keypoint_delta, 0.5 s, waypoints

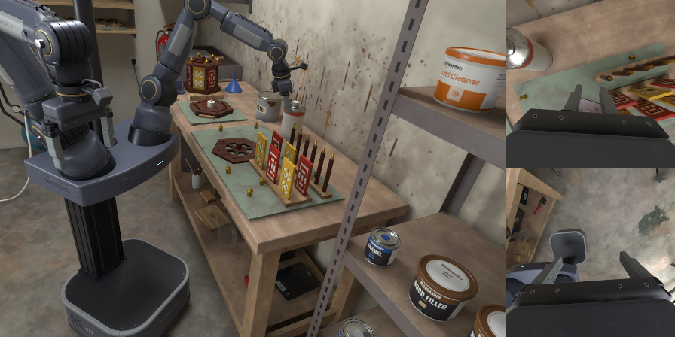R -322 359 613, 0 100 0, -46 0 -89, 110. L 180 441 1227, 31 95 2, 7 0 -100, 34. Base. Camera 1546, 5 51 86, 100 -10 0

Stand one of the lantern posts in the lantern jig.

R500500500 L532545458502497491515497491 B500500500
